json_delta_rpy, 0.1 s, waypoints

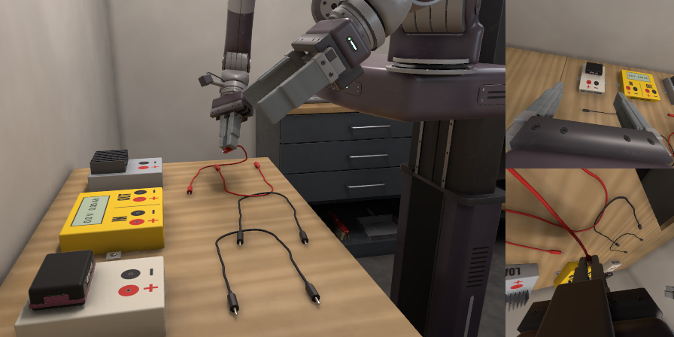R 319 -174 964, 20 61 -76, -70 63 32, 11. L 348 300 1137, 80 -1 -60, -3 -100 -1, 94. Base. Camera 467 794 1215, -20 -93 -30, -98 21 0

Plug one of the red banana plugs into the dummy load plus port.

{"right": {"position": {"x": 31.8, "y": -13.8, "z": 0.8}, "rotation": {"roll": 3.6, "pitch": 14.3, "yaw": -24.3}, "grip": 0.00}, "left": {"position": {"x": 0.9, "y": -0.2, "z": -0.2}}, "base": {"forward": 0.4, "left": 0.1, "turn_left": 0.0}}
